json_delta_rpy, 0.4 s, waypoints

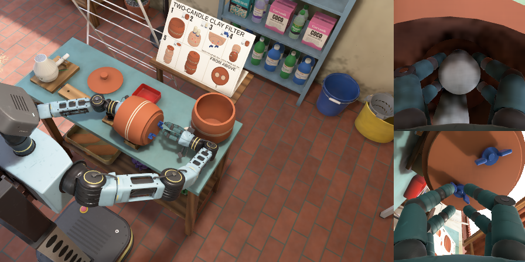R 522 -222 929, -1 100 0, -63 -1 78, 12, tips 18 -14 131, 19 14 131, -19 13 131, -19 -14 131. L 520 -104 931, 29 -96 -5, 14 -1 99, 33, tips 19 24 130, 19 -25 130, -19 -25 130, -19 25 130. Base. Camera -137 -693 2194, 48 23 -85, 52 -85 6

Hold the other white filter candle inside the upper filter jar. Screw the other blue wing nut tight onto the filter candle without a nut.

{"right": {"position": {"x": -0.1, "y": 7.6, "z": -0.4}, "rotation": {"roll": 0.4, "pitch": -30.8, "yaw": -0.1}, "grip": 0.10, "index": {"index_x": 0.0, "index_y": -0.9, "index_z": -0.4}, "middle": {"middle_x": 0.0, "middle_y": -0.3, "middle_z": 0.0}, "ring": {"ring_x": 0.0, "ring_y": -0.1, "ring_z": 0.0}}, "left": {"position": {"x": 0.5, "y": 0.4, "z": 0.8}, "rotation": {"roll": 0.1, "pitch": -0.2, "yaw": 0.1}, "grip": 0.17, "thumb": {"thumb_x": -1.3, "thumb_y": -17.9, "thumb_z": -5.2}, "index": {"index_x": 2.0, "index_y": 31.0, "index_z": -13.5}, "middle": {"middle_x": 2.0, "middle_y": 32.0, "middle_z": -15.0}, "ring": {"ring_x": 2.0, "ring_y": -32.9, "ring_z": -16.0}}, "base": {"forward": -0.1, "left": 0.2, "turn_left": 0.0}}
